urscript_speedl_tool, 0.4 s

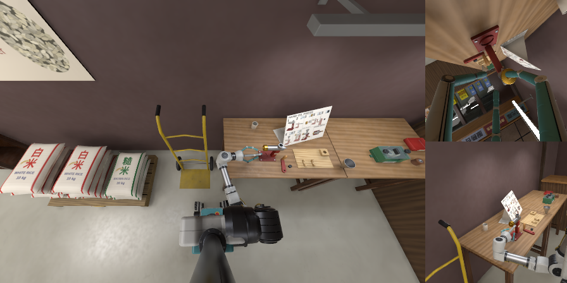R 352 1013 453, 95 23 20, 8 -84 54, 52, tips 0 -32 199, 28 16 200, -28 16 199. Base. Camera 1165, 0 87 49, 100 0 0

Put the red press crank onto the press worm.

speedl(in_tool([-0.093, -0.041, 0.049, 0.02, 0.49, -1.29]), a=5)
rq_move(182)
set_thumb([0.000, 0.002, 0.001])
set_index([0.001, 0.000, 0.001])
set_middle([-0.001, 0.002, 0.001])
set_base([0.000, 0.000, 0.000])
